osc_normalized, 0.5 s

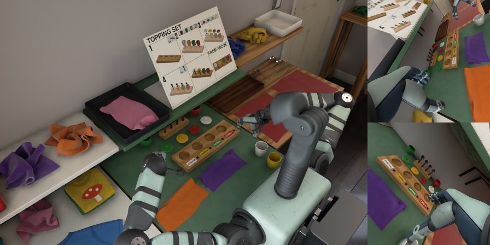R 400 -302 180, 0 0 -100, 100 -1 0, 81, tips 13 -11 103, 18 87 105, 3 90 106, -10 91 103. L 449 158 263, 6 -6 -100, -73 68 -8, 57, tips 13 -5 105, 18 -75 105, 3 -75 105, -10 -75 102. Base. Camera -126 573 1165, 54 -49 -69, -68 -73 -1

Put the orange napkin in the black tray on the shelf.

[0.000, 0.000, 0.000, 0.000, 0.000, 0.000, -0.99, 0.000, 0.000, 0.000, 0.000, 0.000, 0.000, 0.000, 0.000, 0.000, 0.000, 0.000, 0.000, -0.112, 0.044, -0.433, 0.041, 0.024, -0.506, -0.44, 0.000, 0.000, 0.000, 0.000, 0.000, 0.000, 0.000, 0.000, 0.000, 0.000, 0.000, 0.000, 0.000, 0.000, 0.000]
